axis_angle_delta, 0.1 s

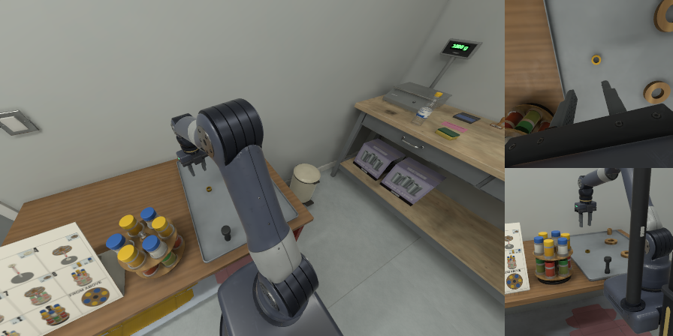R 569 100 181, 3 1 -100, 21 -98 0, 42. Base. Camera 14 117 708, 63 -31 -71, -45 -89 0

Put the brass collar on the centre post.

position: 1.3 -1.2 -3.2; rotation: -0.12 0.34 -0.93 2.1
